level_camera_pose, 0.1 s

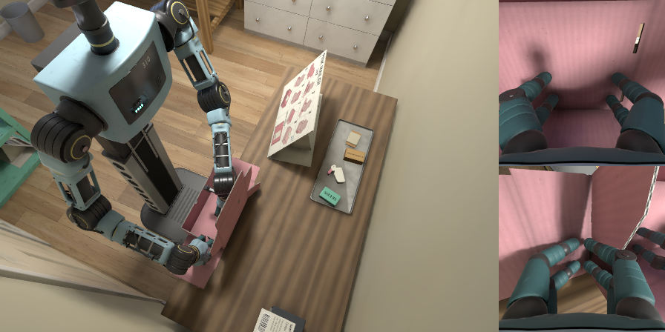R -153 1089 228, 21 92 34, 36 -40 84, 5, tips 18 -11 131, 19 10 131, -19 10 131, -19 -10 131. L -76 1096 389, 1 100 -1, 41 0 91, 79, tips 18 47 131, 19 -48 131, -19 -44 131, -19 45 131. Base. Camera 1113, 0 89 46, 100 0 0
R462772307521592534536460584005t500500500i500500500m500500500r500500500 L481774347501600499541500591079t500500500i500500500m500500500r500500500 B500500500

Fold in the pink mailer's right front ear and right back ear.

R463772311523592531537462585006 L481777348500600500541500591064t500498500i500503501m500499501r500500501
